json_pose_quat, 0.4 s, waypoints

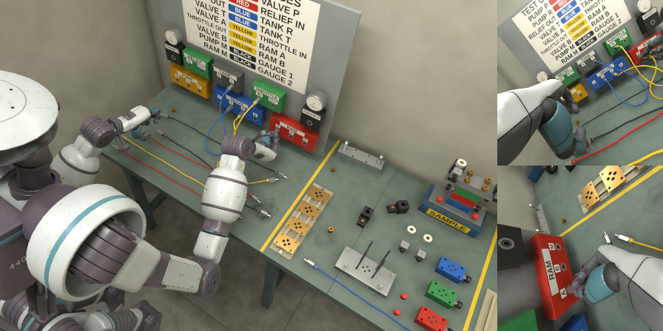R 827 -183 903, 93 30 -23, -1 -60 -80, 0, tips 23 52 152, 34 64 155, 8 62 153. L 569 197 946, 43 0 -90, -90 0 -43, 18, tips 24 -31 134, 25 -85 135, 9 -54 93. Base. Camera -69 -651 2067, 50 32 -80, 56 -83 2
{"right": {"position": [0.827, -0.183, 0.903], "rotation": [0.369, -0.744, 0.251, -0.497], "gripper": 0.000, "thumb": [0.023, 0.052, 0.152], "index": [0.034, 0.064, 0.155], "middle": [0.008, 0.062, 0.153]}, "left": {"position": [0.569, 0.197, 0.946], "rotation": [0.155, -0.690, 0.690, -0.155], "gripper": 0.018, "thumb": [0.024, -0.031, 0.134], "index": [0.025, -0.085, 0.135], "middle": [0.009, -0.054, 0.093]}, "base": [0.000, 0.000, 0.000]}

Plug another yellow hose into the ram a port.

{"right": {"position": [0.825, -0.180, 0.900], "rotation": [0.373, -0.744, 0.249, -0.496], "thumb": [0.022, 0.056, 0.151], "index": [0.032, 0.059, 0.153], "middle": [0.009, 0.062, 0.153]}, "left": {"position": [0.569, 0.198, 0.945], "rotation": [0.155, -0.689, 0.690, -0.157], "gripper": 0.019, "thumb": [0.024, -0.030, 0.134], "index": [0.025, -0.084, 0.135], "middle": [0.009, -0.054, 0.092]}, "base": [0.000, 0.000, -0.001]}
